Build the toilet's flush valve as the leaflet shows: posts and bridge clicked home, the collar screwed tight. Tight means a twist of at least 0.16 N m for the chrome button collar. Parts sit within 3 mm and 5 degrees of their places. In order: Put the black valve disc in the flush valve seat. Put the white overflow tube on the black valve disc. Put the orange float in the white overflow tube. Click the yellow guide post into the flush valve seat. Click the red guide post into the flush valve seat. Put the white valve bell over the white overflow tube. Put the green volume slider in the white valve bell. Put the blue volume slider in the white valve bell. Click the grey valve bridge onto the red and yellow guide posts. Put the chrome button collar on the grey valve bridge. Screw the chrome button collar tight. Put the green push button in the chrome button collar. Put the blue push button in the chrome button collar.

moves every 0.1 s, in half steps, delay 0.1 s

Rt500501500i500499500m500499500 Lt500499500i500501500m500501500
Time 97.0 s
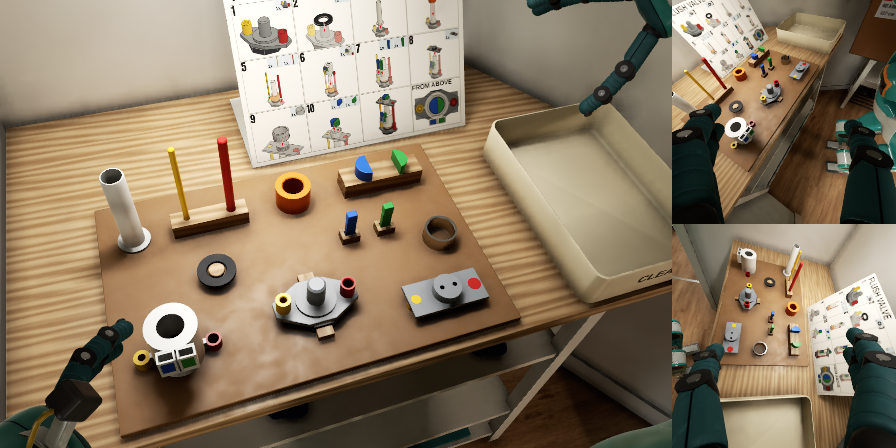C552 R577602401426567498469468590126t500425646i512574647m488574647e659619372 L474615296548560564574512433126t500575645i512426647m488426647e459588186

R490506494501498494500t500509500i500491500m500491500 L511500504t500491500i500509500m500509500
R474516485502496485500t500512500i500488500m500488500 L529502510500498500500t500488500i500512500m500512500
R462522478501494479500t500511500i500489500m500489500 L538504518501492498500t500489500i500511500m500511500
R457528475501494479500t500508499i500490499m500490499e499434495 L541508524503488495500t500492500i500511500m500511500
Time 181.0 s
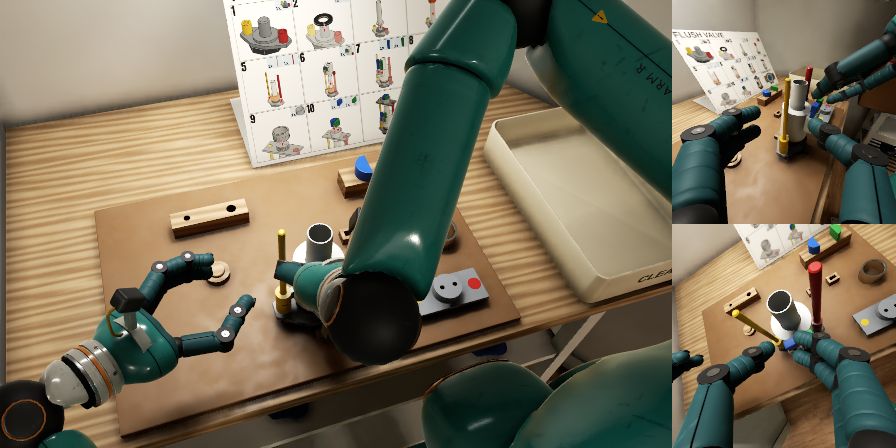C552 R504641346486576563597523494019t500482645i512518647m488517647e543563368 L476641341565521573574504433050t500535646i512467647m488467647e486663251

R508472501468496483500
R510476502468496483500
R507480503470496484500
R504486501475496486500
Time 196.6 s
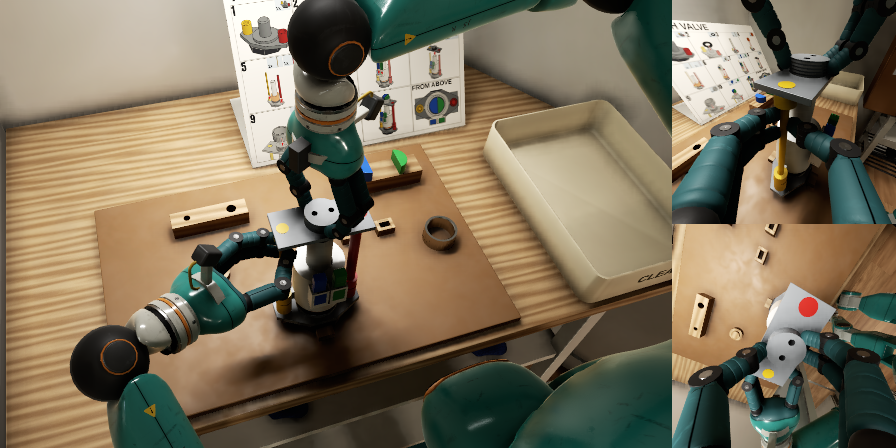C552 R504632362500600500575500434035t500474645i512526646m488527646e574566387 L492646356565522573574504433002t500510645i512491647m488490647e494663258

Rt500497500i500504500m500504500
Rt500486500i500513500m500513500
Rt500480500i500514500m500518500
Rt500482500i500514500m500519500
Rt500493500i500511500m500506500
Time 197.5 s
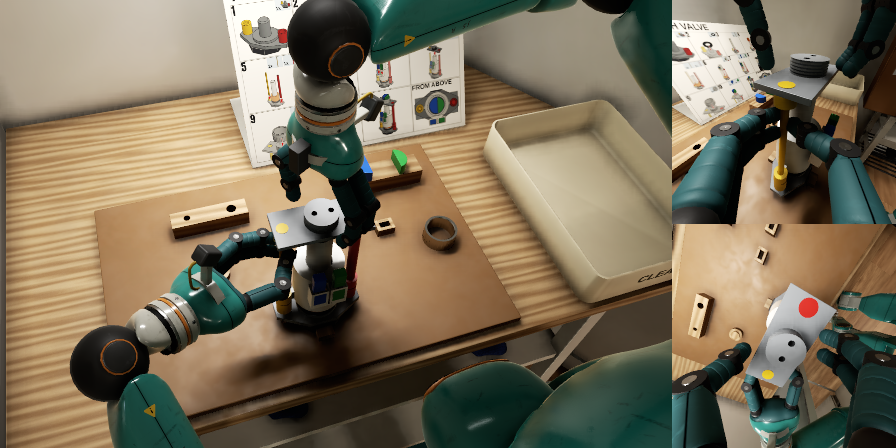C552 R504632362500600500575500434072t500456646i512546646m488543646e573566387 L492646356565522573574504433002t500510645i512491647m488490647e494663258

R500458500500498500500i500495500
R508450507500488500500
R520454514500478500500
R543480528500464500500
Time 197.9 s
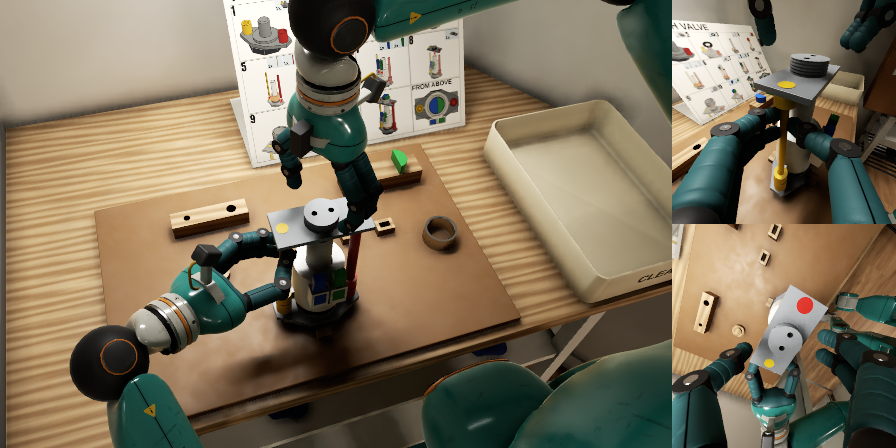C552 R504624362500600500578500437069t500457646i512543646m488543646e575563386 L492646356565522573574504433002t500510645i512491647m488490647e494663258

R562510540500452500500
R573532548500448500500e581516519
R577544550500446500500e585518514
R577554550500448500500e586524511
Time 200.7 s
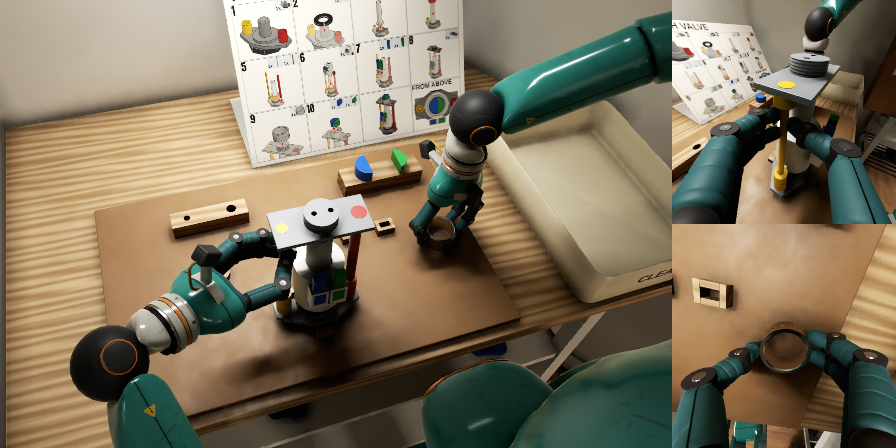C552 R553682394499600500584501555048t500467646i512532647m488533646e618586391 L492646356565522573574504433002t500510645i512491647m488490647e494663258

Rt500502500i500499500m500499500
Rt500507498i500496499m500496499
Rt500511497i500493498m500493498
Rt500512497i500492498m500492498
Ri500491498m500491498
R500496500
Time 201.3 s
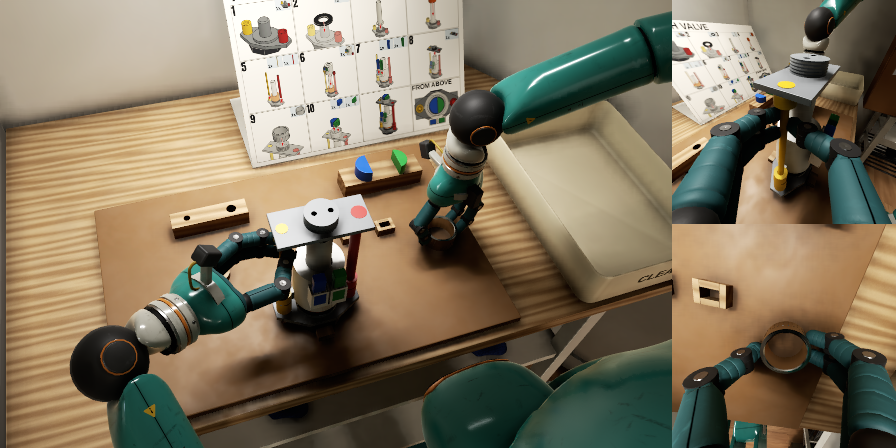C552 R553682395499600500584501555045t500469645i512531646m488531646e618586391 L492646356565522573574504433002t500510645i512491647m488490647e494663258

R500478500500498500500
R498456499500492500500
R491430494500480500500
R485412490500466500500
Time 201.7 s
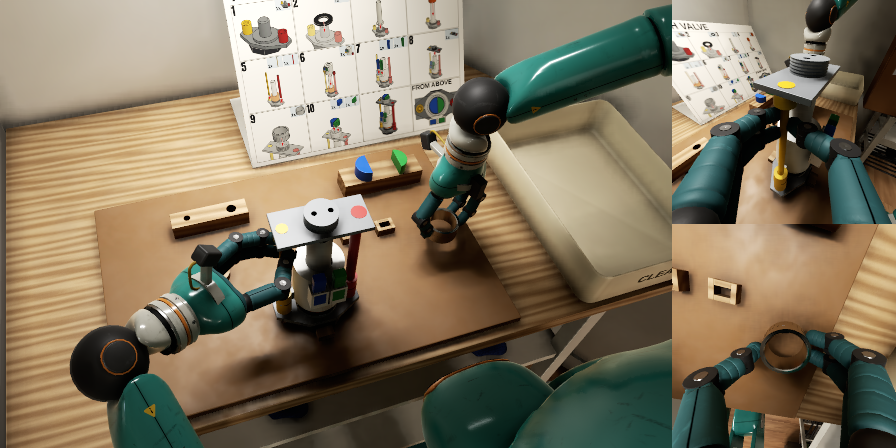C552 R553675394499600500581501559045t500469645i512531646m488531646e619583390 L492646356565522573574504433002t500510645i512491647m488490647e494663258

R478410485501454498500
R471414480501448498500
R466424478498446499500
R464432477498446499500e475476503
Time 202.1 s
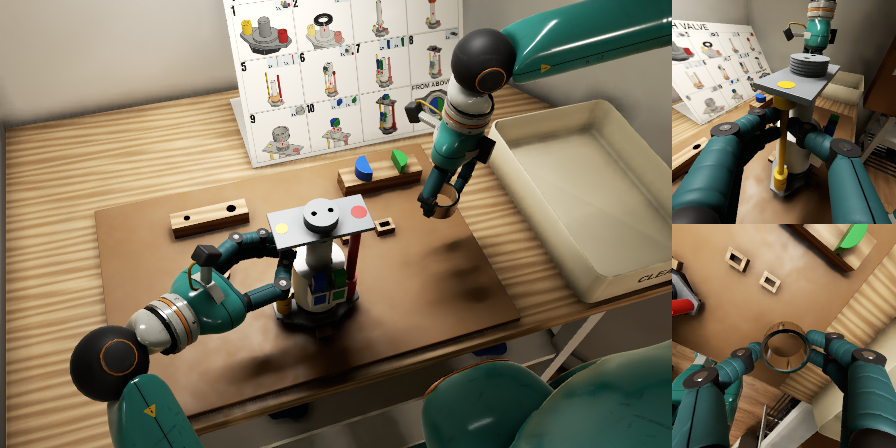C552 R547656391499600501556500583045t500469645i512531646m488531646e620576389 L492646356565522573574504433002t500510645i512491647m488490647e494663258

R465438475500448500500e469476503
R463444474500448500500
R463448474500446500500
R462452476500446500500
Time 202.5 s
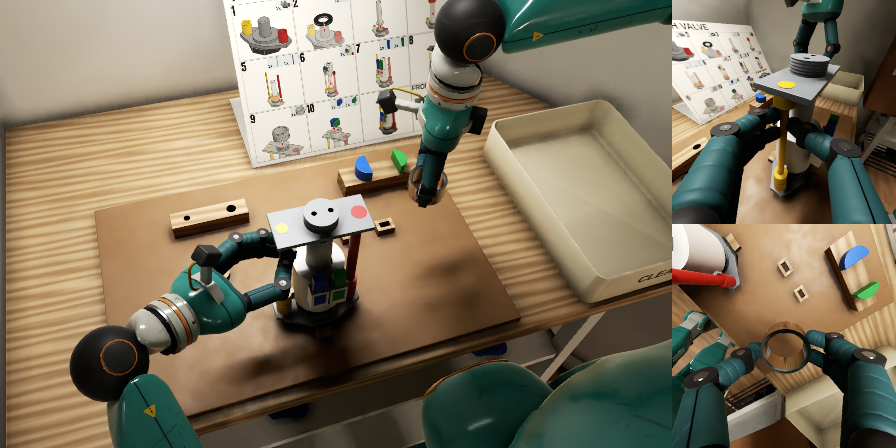C552 R539642385499600500518500598045t500469645i512531646m488531646e614572390 L492646356565522573574504433002t500510645i512491647m488490647e494663258

R461456474500448500500
R461458474500448500500
R461460474500446500500
R460464476500446500500
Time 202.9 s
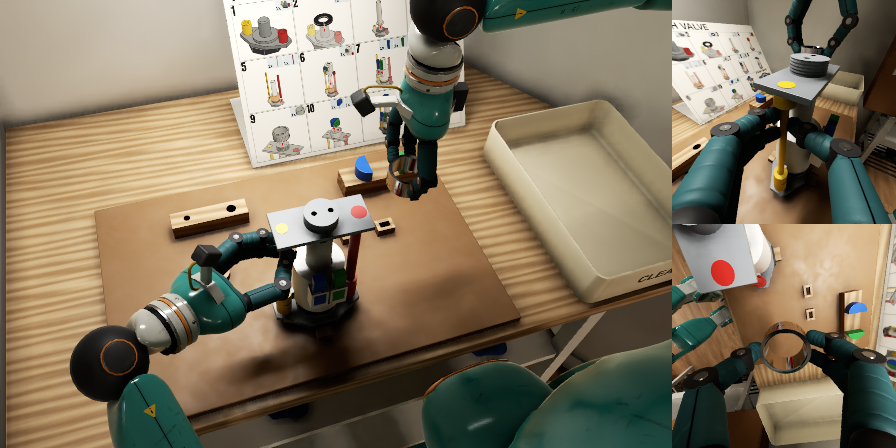C552 R530632379500600500477500597045t500469645i512531646m488531646e606570391 L492646356565522573574504433002t500510645i512491647m488490647e494663258

R461464474500446500500e458486498
R463468474500448500500e458486496
R463470474500448500500e458490496
R461474474500448500500
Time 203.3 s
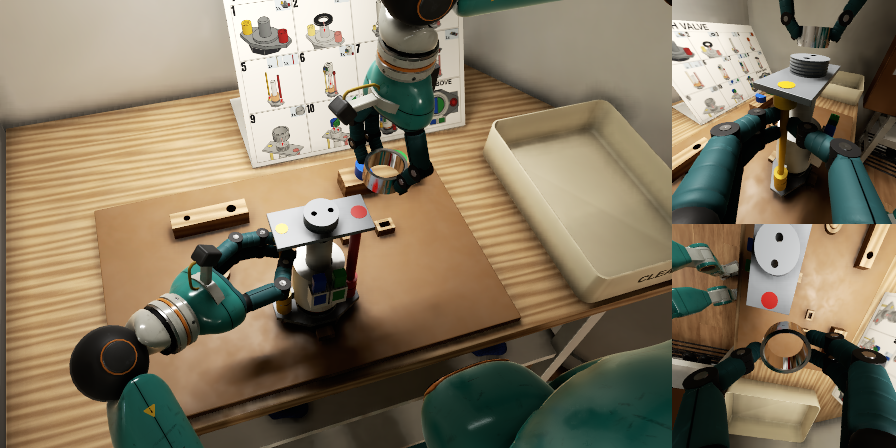C552 R522625374500600500440500580045t500469645i512531646m488531646e596567391 L492646356565522573574504433002t500510645i512491647m488490647e494663258

R460474476500448500500
R462476476499446502500
R465480475499446502500
R465484475502446501500
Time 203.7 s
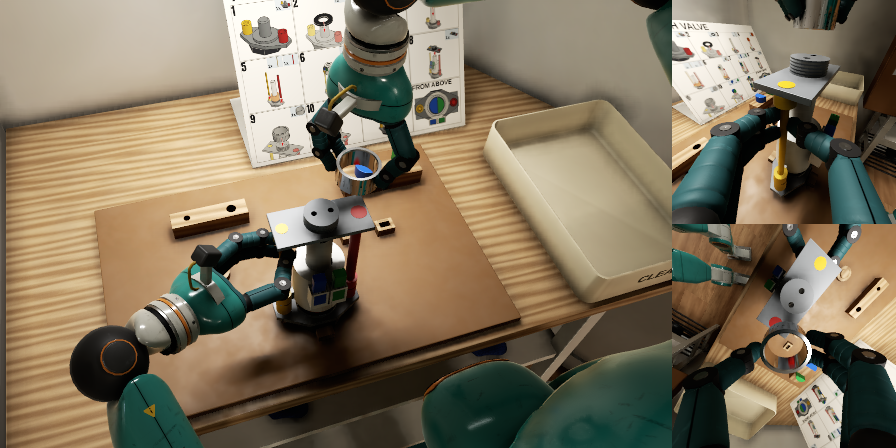C552 R513619368499600500413500550045t500469645i512531646m488531646e586567390 L492646356565522573574504433002t500510645i512491647m488490647e494663258

R466490478502448501500
R468496479500448500500e464498492
R474506483500452500500
R481514488500458500500
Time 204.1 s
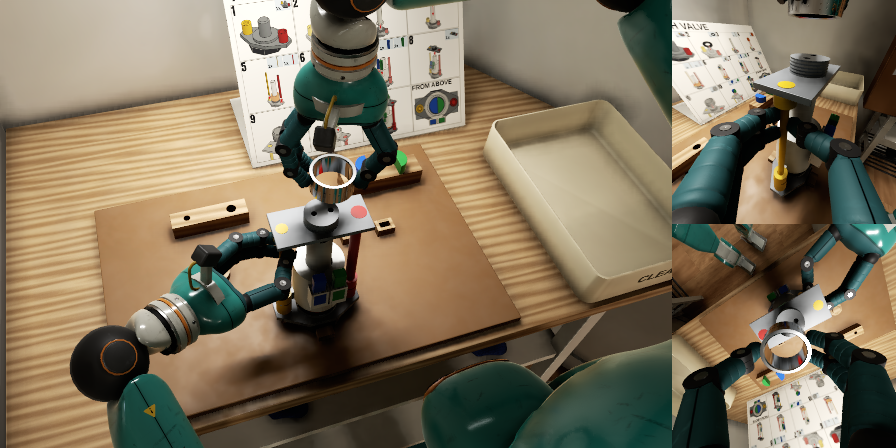C552 R506618363500600500401500512045t500469645i512531646m488531646e577566388 L492646356565522573574504433002t500510645i512491647m488490647e494663258

R490522494500472500500
R497528497499488502500
R501520498
hold
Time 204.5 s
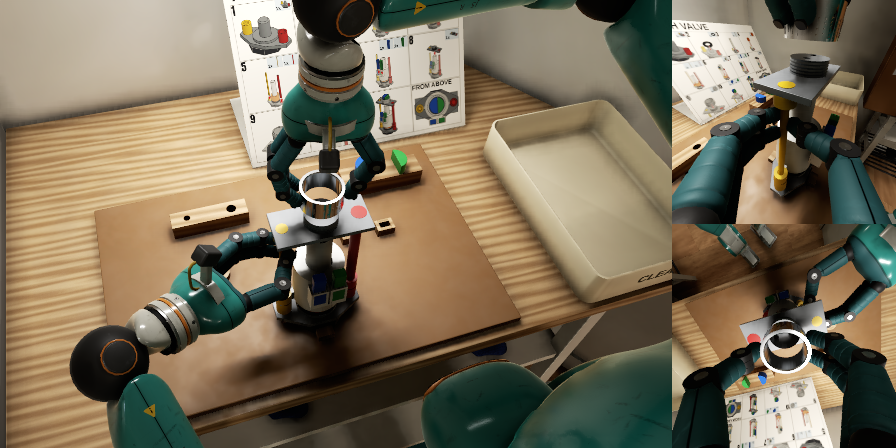C552 R504623362499600500400499494045t500469645i512531646m488531646e574569388 L492646356565522573574504433002t500510645i512491647m488490647e494663258

hold
R501504498503500499500
R500510496503500497500
R500514496
R501516498501500498500
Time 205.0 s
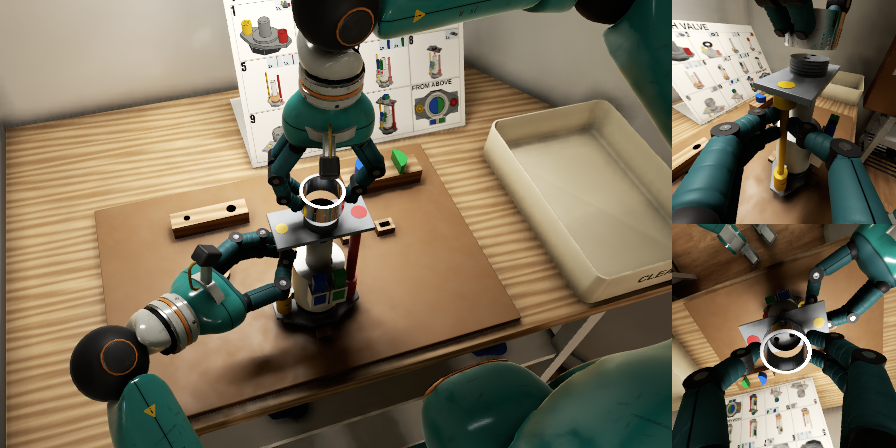C552 R504624361500600501400500494045t500469645i512531646m488531646e574570388 L492646356565522573574504433002t500510645i512491647m488490647e494663258

R501516498501500498500
R501516498
R500512500
hold
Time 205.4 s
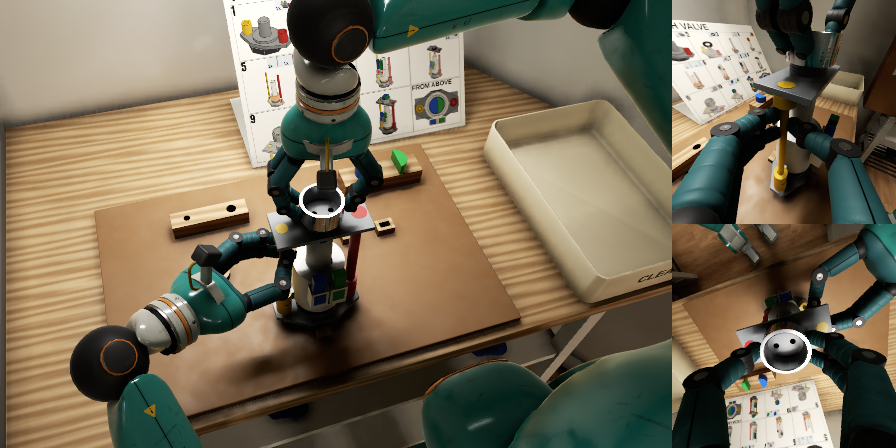C552 R504627361501600502400501494045t500469645i512531646m488531646e573572388 L492646356565522573574504433002t500510645i512491647m488490647e494663258

hold
R500502500500544500500
R500502500502588501500
R500502500502602501500e501486498
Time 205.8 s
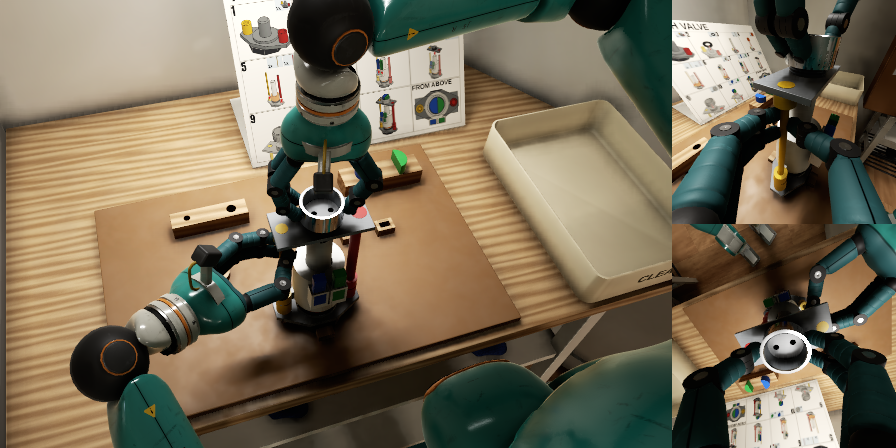C552 R504628361501600502400501507045t500469645i512531646m488531646e573572388 L492646356565522573574504433002t500510645i512491647m488490647e494663258

R500502500502604501500
R500502500502606501500
R500502500501604503500
R500502500501604503500
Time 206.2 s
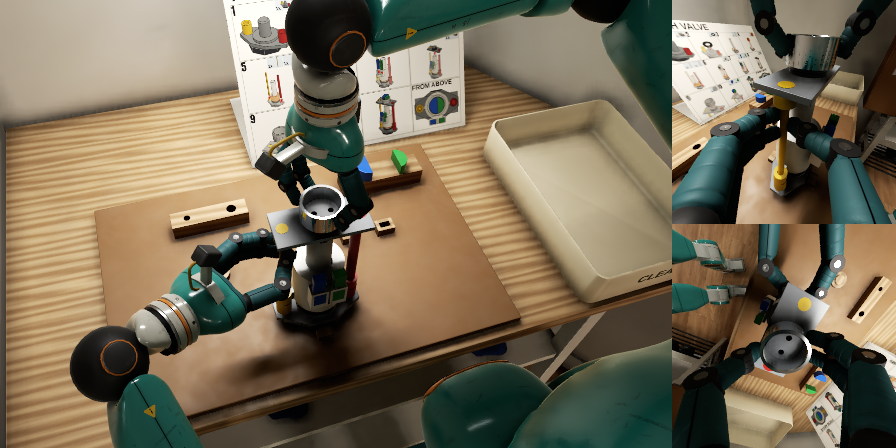C552 R504628361501600502434499575045t500469645i512531646m488531646e572569387 L492646356565522573574504433002t500510645i512491647m488490647e494663258

R500502500502606501500e500484496
R500502500502604501500
R500502500502604501500
R500502500502604501500
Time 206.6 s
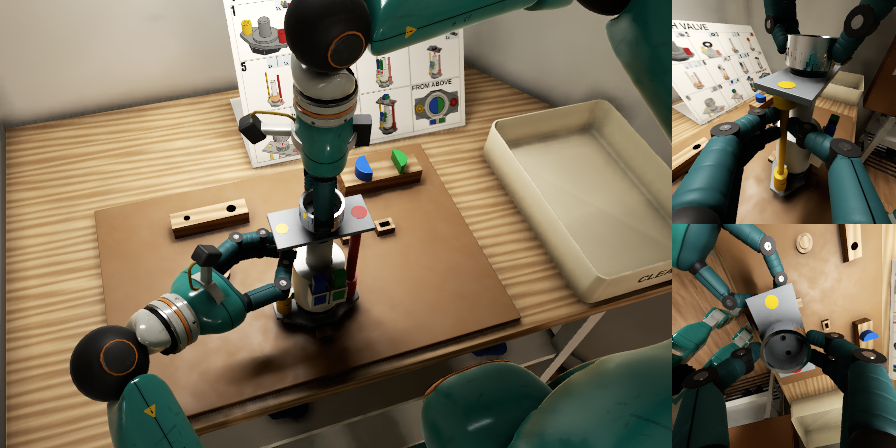C552 R504628361501600502506498600045t500469645i512531646m488531646e573567387 L492646356565522573574504433002t500510645i512491647m488490647e494663258

R499502502502604501500
R499502502502604501500e502484494
R502502501502604501500
R502502501502604501500
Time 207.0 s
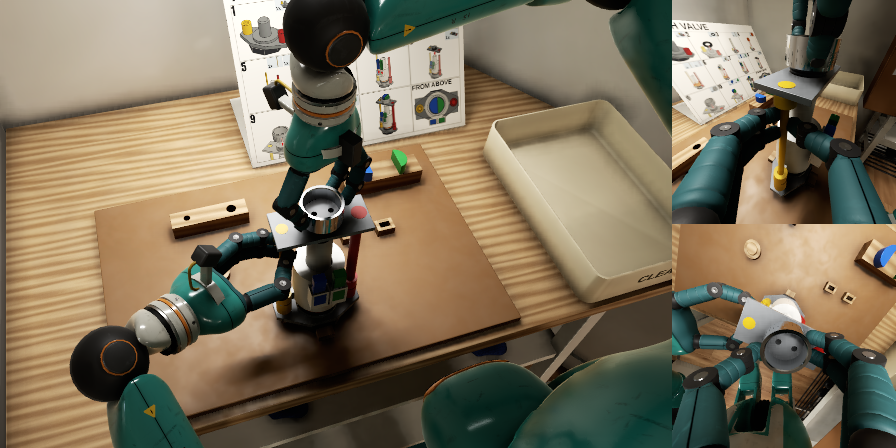C552 R503628361501600501575498566045t500469645i512531646m488531646e573564386 L492646356565522573574504433002t500510645i512491647m488490647e494663258

R502504501502604501500
R502504501502604501500e500484496
R502502501502602501500
R502502501502604501500
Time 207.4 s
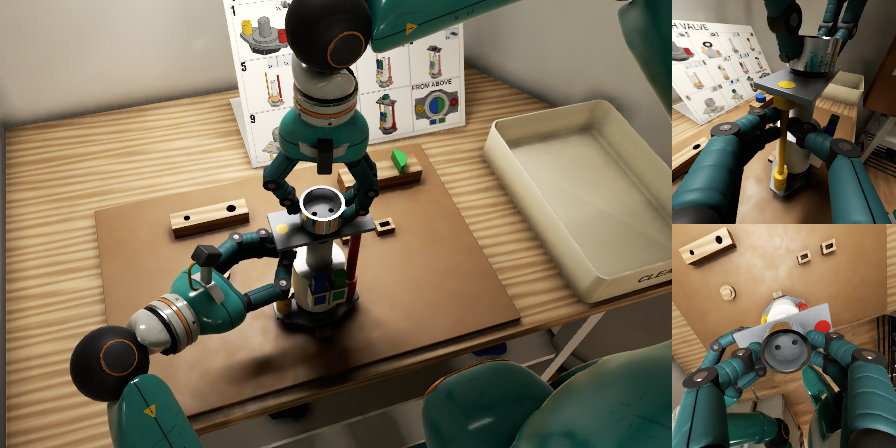C552 R503628361501600502600500493045t500469645i512531646m488531646e573561385 L492646356565522573574504433002t500510645i512491647m488490647e494663258

R500502500500604500500
R502504501500604500500
R503502499502604501500e499478491
R503502499502604501500
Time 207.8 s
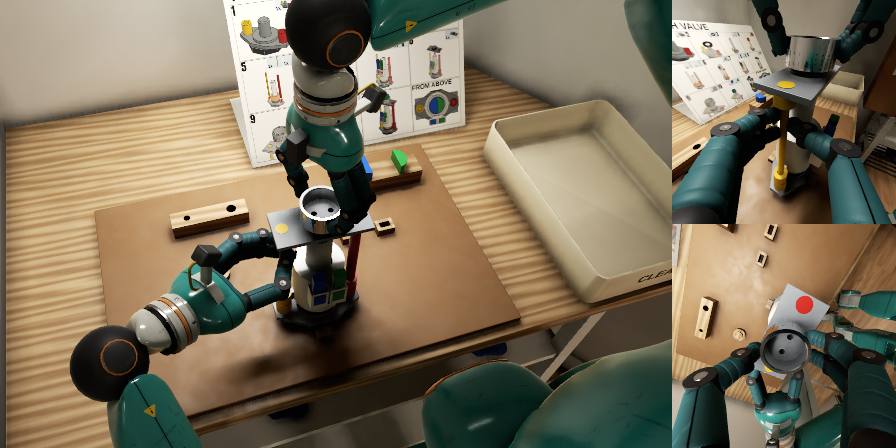C552 R504628362501600502566501425045t500469645i512531646m488531646e573559384 L492646356565522573574504433002t500510645i512491647m488490647e494663258

R501504498502602501500
R501504498500604500500
R501502498499604502500
R501502498501604503500
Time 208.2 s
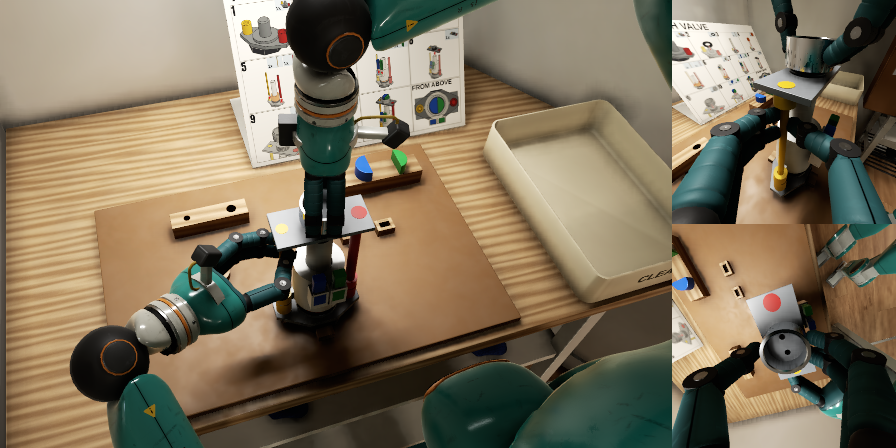C552 R504628362501600502493502400045t500469645i512530646m488531646e573555382 L492646356565522573574504433002t500510645i512491647m488490647e494663258

R501502498502596501500
R501502498500560500500
R500502500
hold
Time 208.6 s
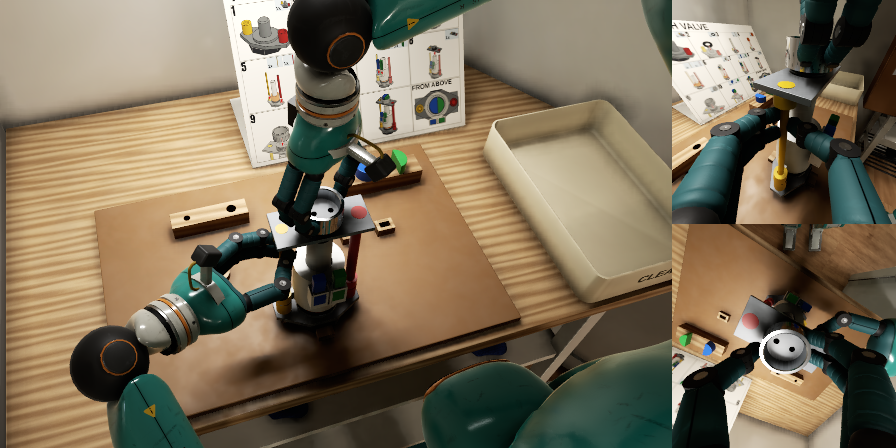C552 R504628361501600502434502425045t500469645i512530646m488531646e573552381 L492646356565522573574504433002t500510645i512491647m488490647e494663258

hold
Rt500509498i500494499m500494499
Rt500503500i500498500m500498500
Rt500499500i500501500m500501500
Rt500498500i500502500m500502500
Rt500497500i500503500m500503500
Rt500496500i500504500m500504500
Rt500495500i500505500m500505500
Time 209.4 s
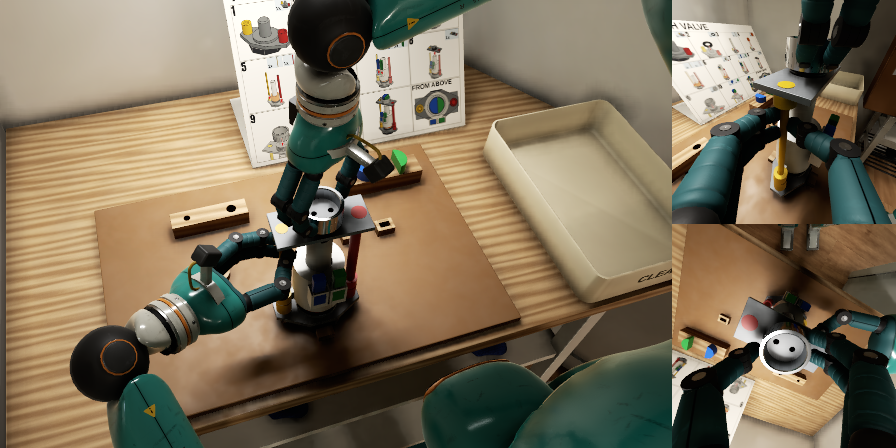C552 R504629361501600501433502425049t500467646i512533646m488533646e573552381 L492646356565522573574504433002t500510645i512491647m488490647e494663258

R500500500m500503500
hold
hold
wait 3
R500500500500490500500e499494497
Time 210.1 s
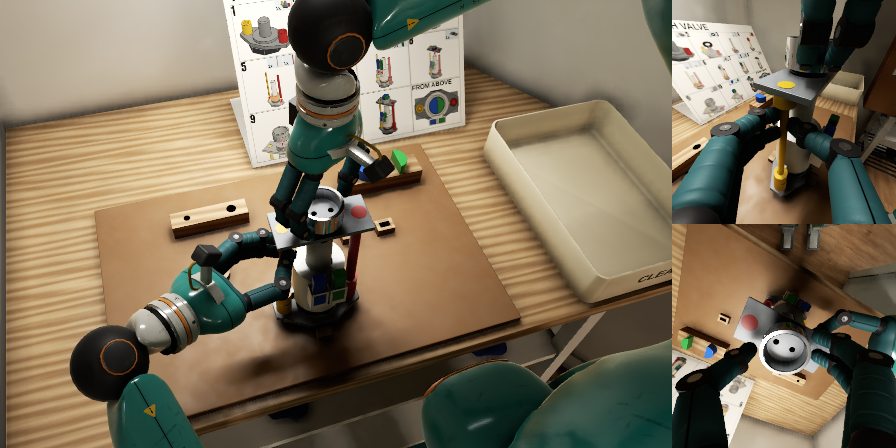C552 R504629361501600501434502425058t500462645i512537646m488537646e573552381 L492646356565522573574504433002t500510645i512491647m488490647e494663258

R500500500500472500500
R500500500501440498500
R500498500501412498500
R500500500498398499500
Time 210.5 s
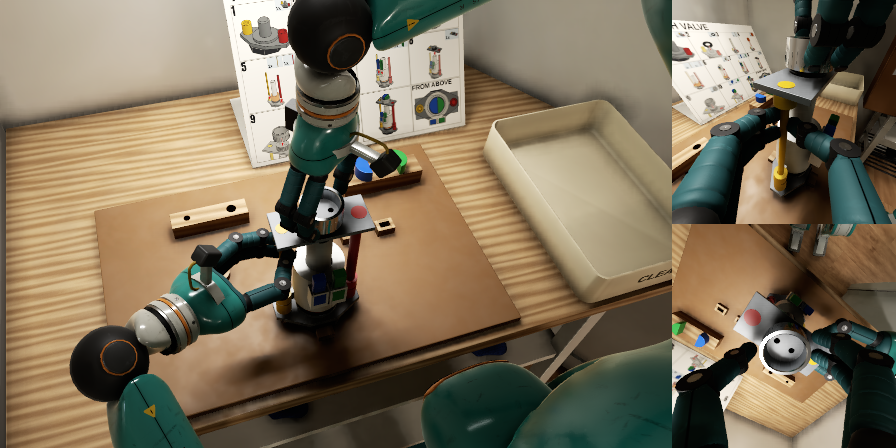C552 R504628361501600502453502412058t500462645i512537646m488537646e573553382 L492646356565522573574504433002t500510645i512491647m488490647e494663258

R500500500498394499500
R497500501499396497500e498516506
R498500499499396497500
R499502497498396499500
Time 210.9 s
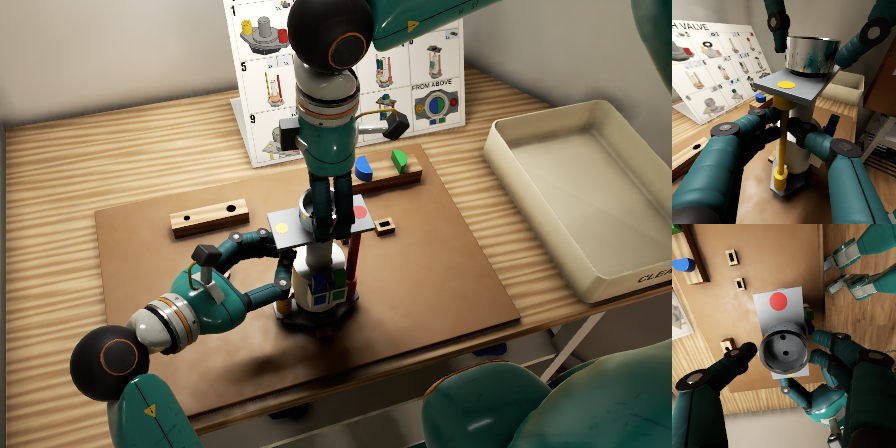C552 R504628362501600502529502404058t500462645i512537646m488537646e573557383 L492646356565522573574504433002t500510645i512491647m488490647e494663258

R500502500498396499500e500512504
R500500500498396499500
R501498498498396499500
R501502498499396497500
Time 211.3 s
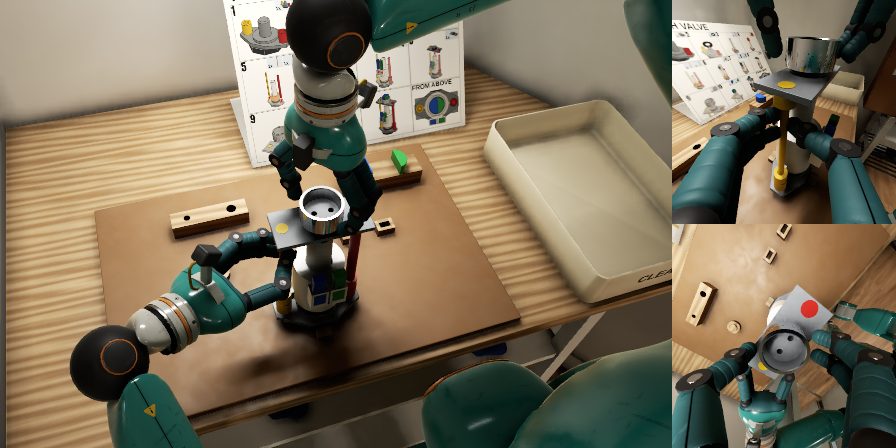C552 R504628361501600502589500453058t500462645i512537646m488537646e573560384 L492646356565522573574504433002t500510645i512491647m488490647e494663258

R500500500501396498500
R500500500498396499500e499506502
R501500498498394499500
R500500500498394499500
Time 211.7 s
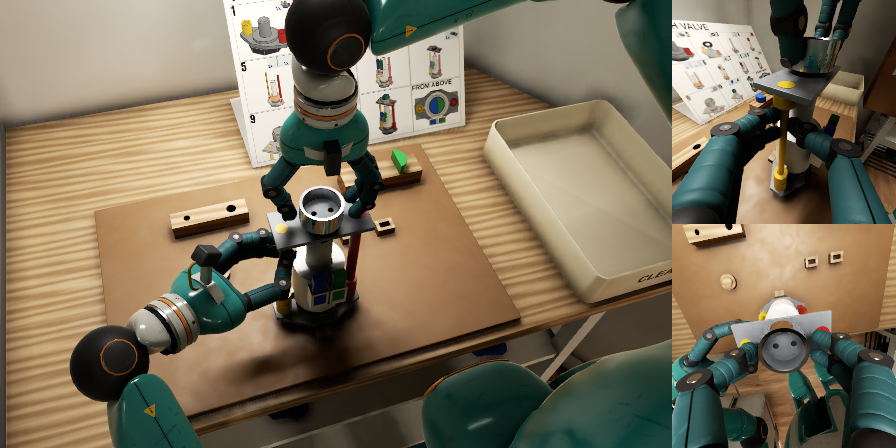C552 R504629361501600502595498530058t500462645i512537646m488537646e573563385 L492646356565522573574504433002t500510645i512491647m488490647e494663258

R500500500498396499500
R500500500498396499500
R501500498501396498500
R503502499501396498500e499508502
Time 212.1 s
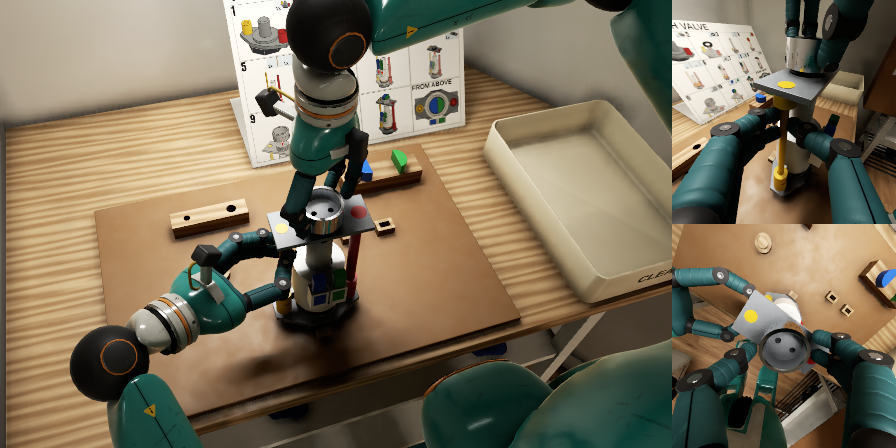C552 R504628361501600501545498589058t500462645i512537646m488537646e573566387 L492646356565522573574504433002t500510645i512491647m488490647e494663258

R500500500498396499500
R501500503498396499500
R502500501499402497500
R500500500499438497500
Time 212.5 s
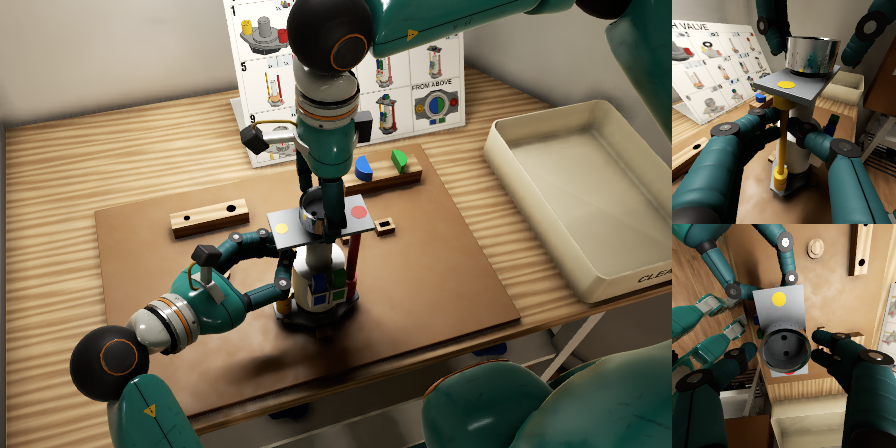C552 R504629361501600502468498595058t500462645i512537646m488537646e573569387 L492646356565522573574504433002t500510645i512491647m488490647e494663258

R500500500
hold
R500500500500500500500
R500500500
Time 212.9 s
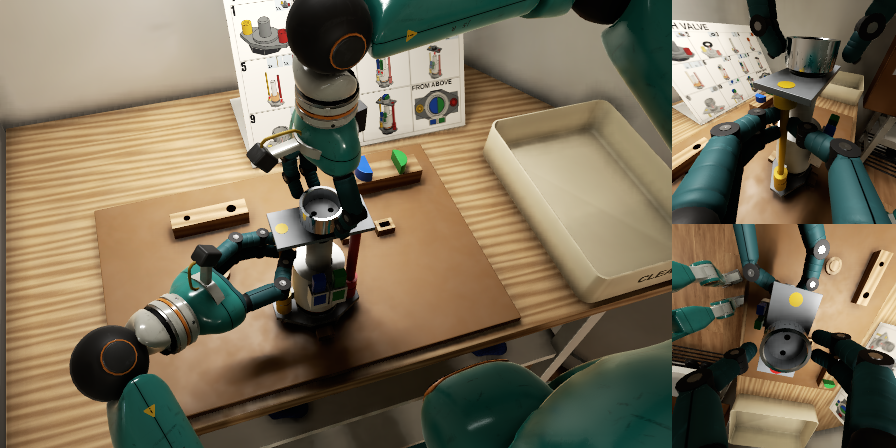C552 R504629361501600502444499583058t500462645i512537646m488537646e573570387 L492646356565522573574504433002t500510645i512491647m488490647e494663258

Rt500504500i500496500m500496500
R498498499499500502500t500505500i500495500
R498498499497500503500t500505500m500495500
Rt500505500i500495500m500496500
R500500500t500505500i500495500m500496500
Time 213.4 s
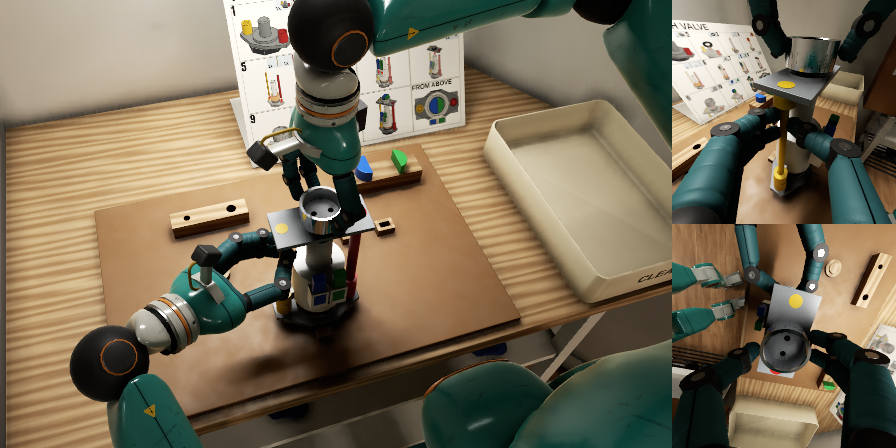C552 R504628361500600500444500583050t500466646i512533646m488533646e573570388 L492646356565522573574504433002t500510645i512491647m488490647e494663258

Rt500505500m500496500
R498500499500504500500t500502499i500499500m500499500
R498500499500518500500t500506498i500496499m500496499e499490497
R498500499500536500500t500510497i500493499m500493499
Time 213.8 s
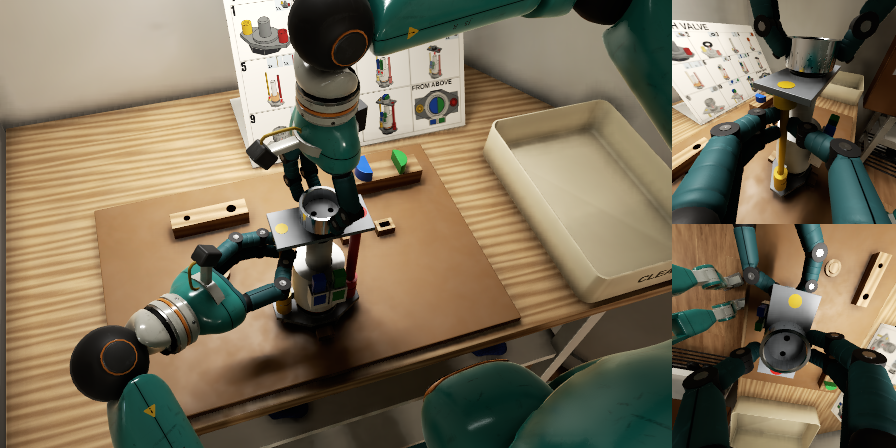C552 R504628361500600500446500584047t500468646i512531646m488532646e573570388 L492646356565522573574504433002t500510645i512491647m488490647e494663258

R500500500500568500500t500512498i500492499m500492499
R500500500500594500500m500492499
R498500499501604498500t500511498i500492499m500491499
R498500499501606498500
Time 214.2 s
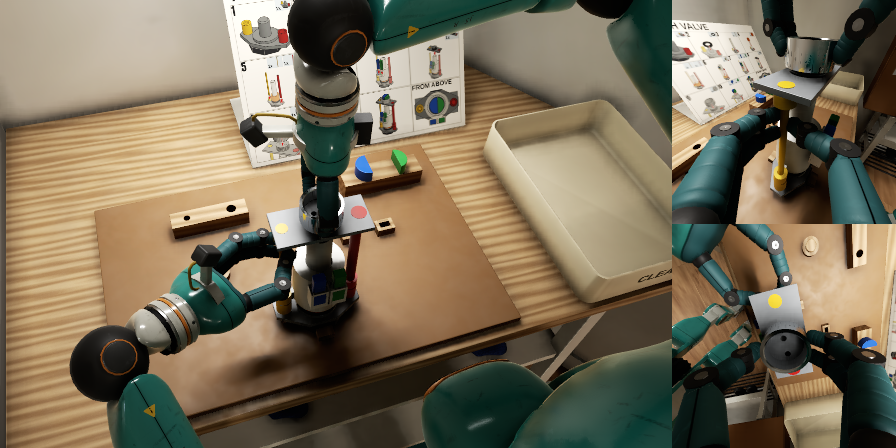C552 R504628361500600500499500600044t500470645i512531647m488531646e573568387 L492646356565522573574504433002t500510645i512491647m488490647e494663258

R500500500500606500500i500491498e501482496
R500500500500606500500
R500500500502606501500
R500500500502608501500
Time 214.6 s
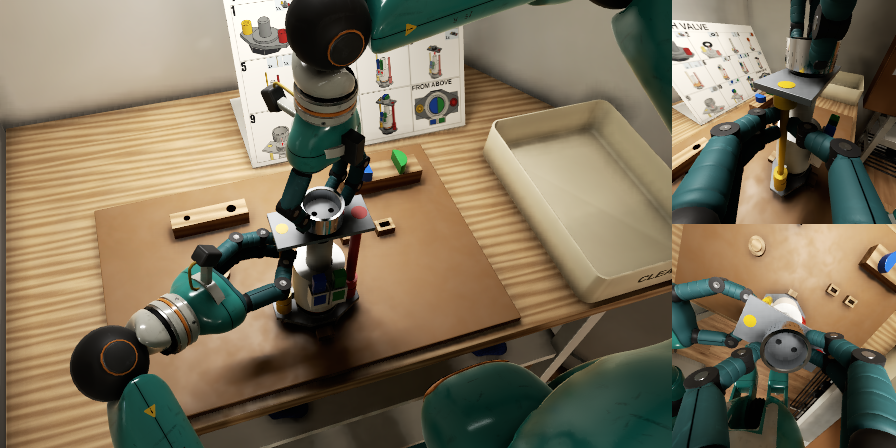C552 R503628361501600500571500570044t500470645i512531646m488531647e573565386 L492646356565522573574504433002t500510645i512491647m488490647e494663258

R500500500500608500500
R500500500500606500500e498484493
R500500500500606500500
R500500500501608498500
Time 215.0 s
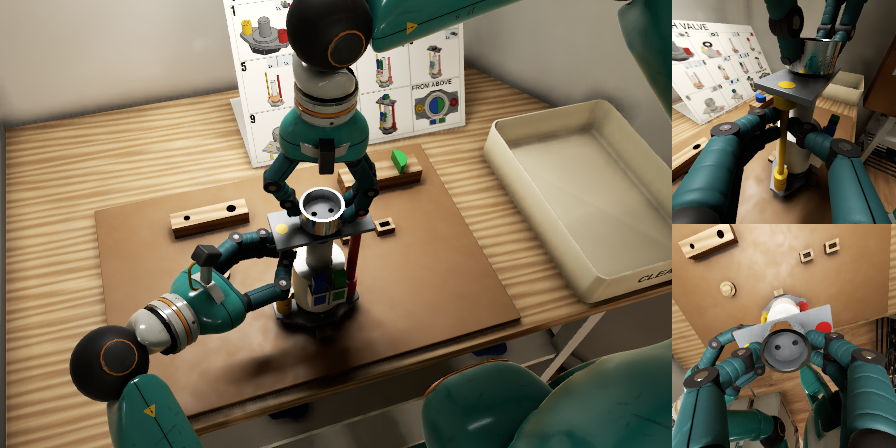C552 R503628361500600500600500497044t500470645i512531647m488531647e573562386 L492646356565522573574504433002t500510645i512491647m488490647e494663258

R499502502501608498500
R500500500500606500500e500482494
R502500501500606500500
R502500501500606500500
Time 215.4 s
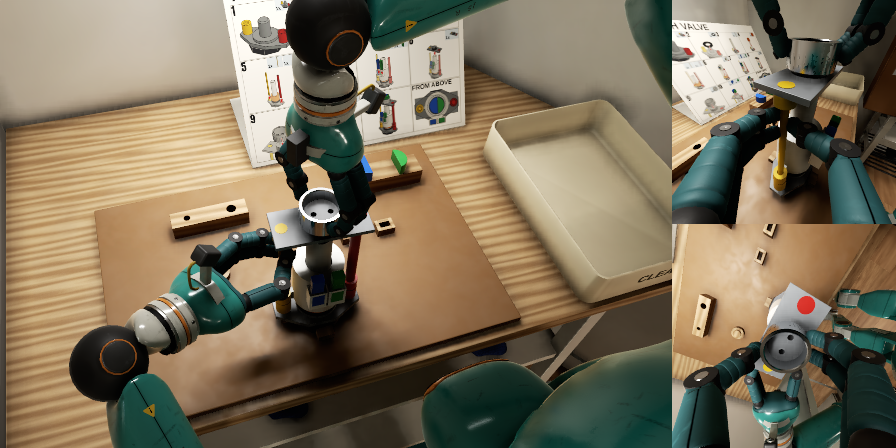C552 R503629361500600500566500425044t500470645i512531646m488531647e573559384 L491646356565522573574504433002t500510645i512491647m488490647e494663258

R500500500501608498500
R500500500501606498500
R500500500502606501500e497478490
R500500500502608501500
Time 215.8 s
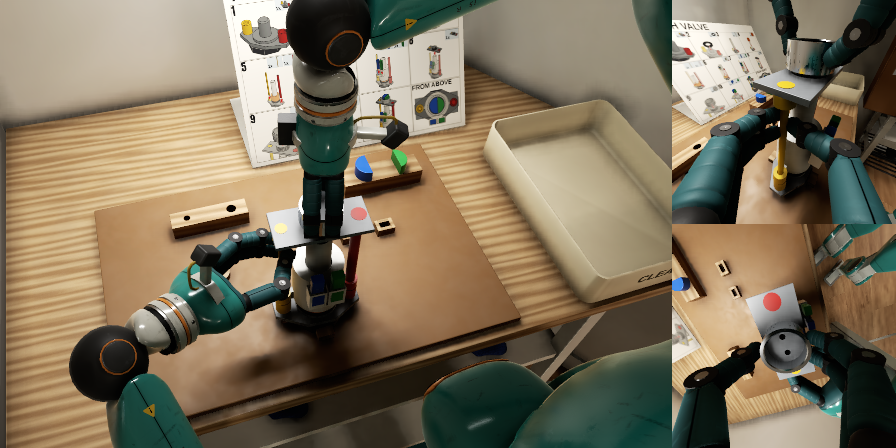C552 R504629361501600500492500400044t500470645i512531646m488531647e573556383 L491646356565522573574504433002t500510645i512491647m488490647e494663258

R501500498500608500500
R501500498500598500500
R500500500500560500500
R500500500500522500500
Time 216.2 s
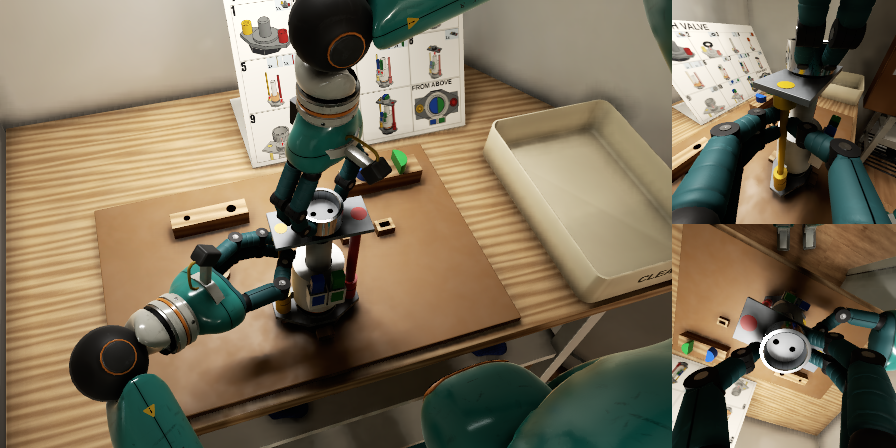C552 R504629361500600500427500432044t500470646i512531646m488531647e573552381 L491646356565522573574504433002t500510645i512491647m488490647e494663258

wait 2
Rt500508498i500494499m500493499
Rt500503500i500498500m500498500
Rt500499500i500501500m500501500
Rt500498500i500502500m500502500
Rt500497500i500504500m500504500
Rt500496500i500505500m500505500
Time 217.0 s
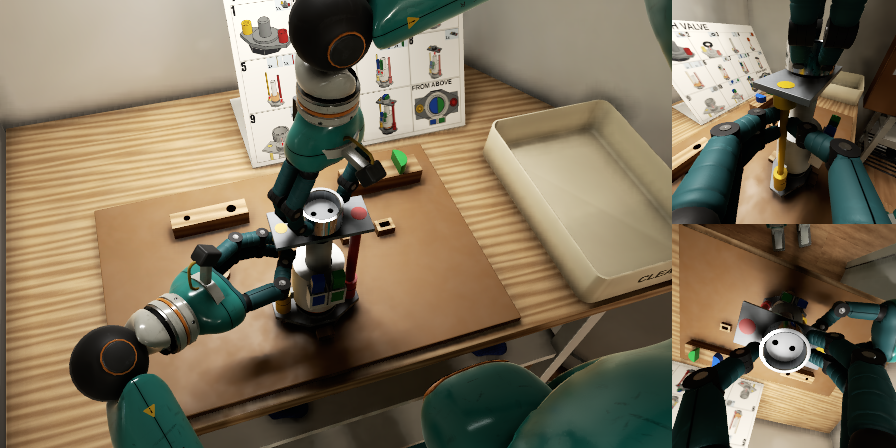C552 R504629361500600500424500435048t500467646i512532647m488532647e573551381 L491646356565522573574504433002t500510645i512491647m488490647e494663258

Rt500494500
Rt500496500i500503500m500503500
hold
hold
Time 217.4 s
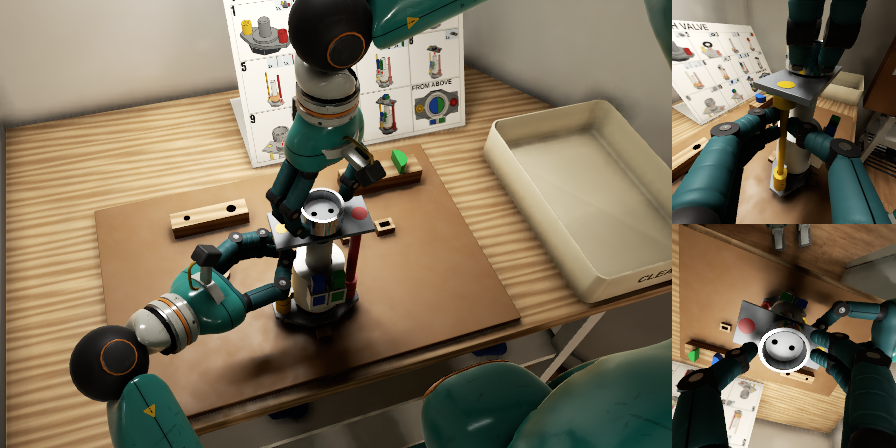C552 R504629361500600500424500435058t500462646i512536647m488537647e573551381 L492646356565522573574504433002t500510645i512491647m488490647e494663258

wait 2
R500500500500498500500
R500500500500488500500
R500500500500472500500
R500500500500440500500
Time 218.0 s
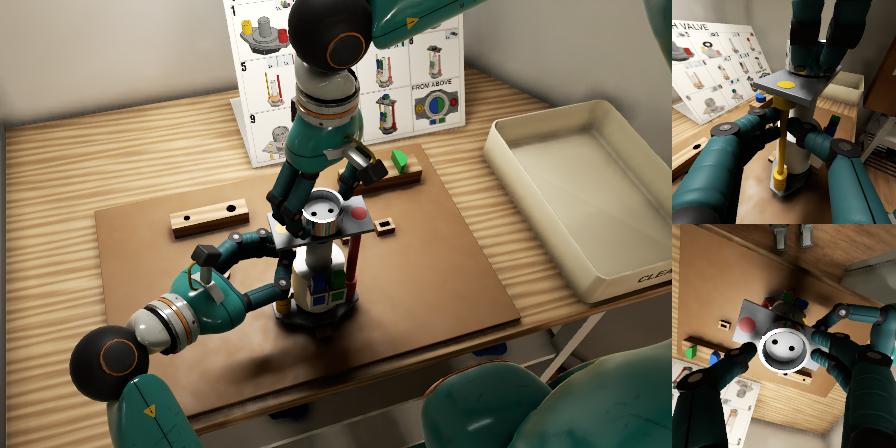C552 R504629361500600500428500430058t500462646i512537647m488537647e573551381 L492646356565522573574504433002t500510645i512491647m488490647e494663258

R500500500500410500500e500510504
R500500500498396499500
R498498499498392499500
R500500500500392500500
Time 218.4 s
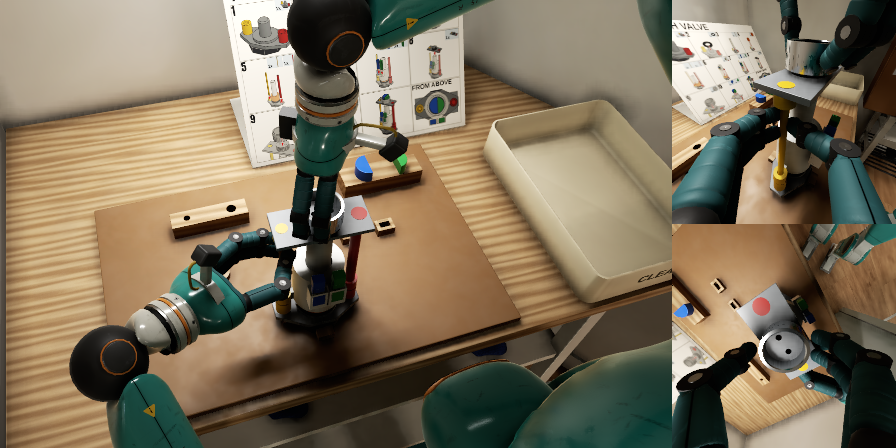C552 R504629361501600500488500401058t500462646i512537647m488537647e573554382 L492646356565522573574504433002t500510645i512491647m488490647e494663258

R500500500499392502500
R500500500499392502500e500512504
R500500500500392500500
R499500497500392500500
